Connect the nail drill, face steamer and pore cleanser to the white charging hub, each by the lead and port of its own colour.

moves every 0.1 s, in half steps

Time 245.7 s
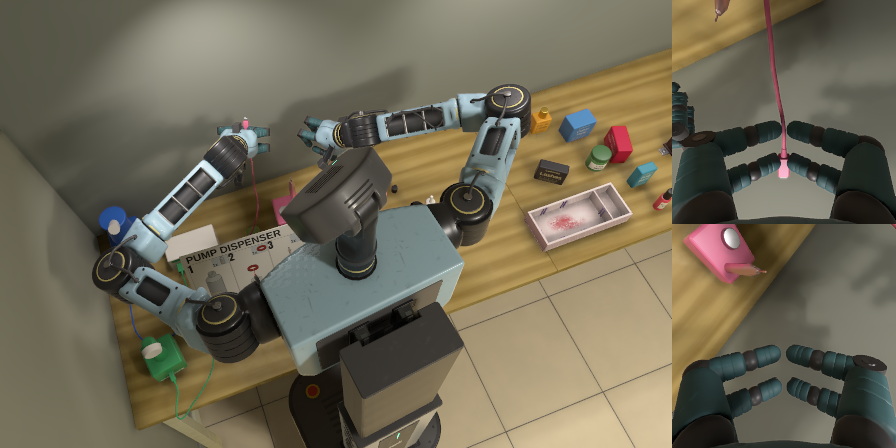C563 R476806468442571540431431521004t519490609i519510609m481510609r481490609e583749441 L439788460504568574400500506003t519510609i519490609m481489609r481511609e390763360

hold
R497508501498496499500 L503504497505506498500
R494520504494490498500 L509510495512512497500
R486544507489480495500 L517524492523526492500
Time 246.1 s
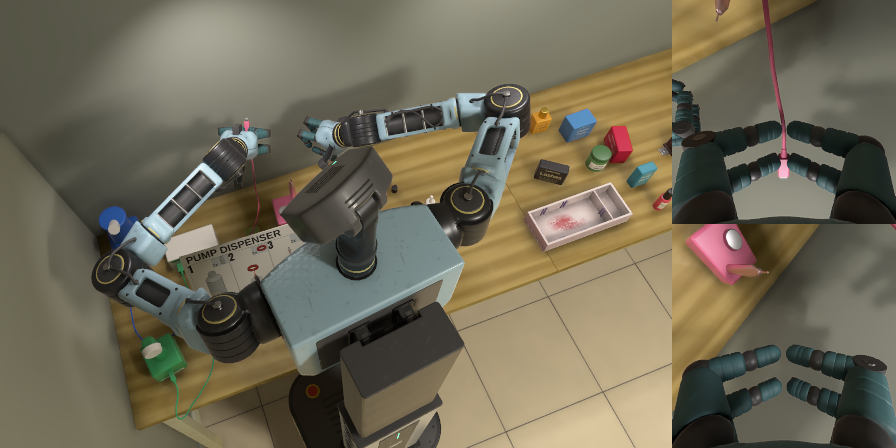C563 R476808468441572537430432520004t519490609i519510609m481510609r481490609e582749442 L440789460508565576400501509003t519510609i519490609m481489609r481511609e390764359

R478568510485468494500 L526540489531540489500
R466594509484454496500 L534562477529556488500
R454614507487442499500 L538580466517562490500e482506451
R446626505494434504500 L532586455489552500500
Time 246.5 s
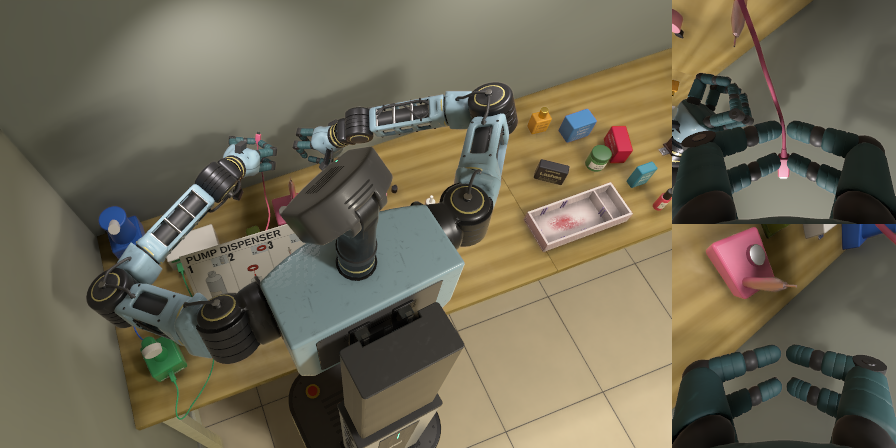C563 R470823469437576515424435507004t519490609i519510609m481510609r481490609e576750444 L446799457533555577407503537003t519510609i519490609m481489609r481511609e388768350

R438628502499430508500 L521582450461536510500
R438626498503430512500 L512570451437518521500
R439620490505432515500 L507558453426506527500
R448606484503442514500 L503546456421496532500
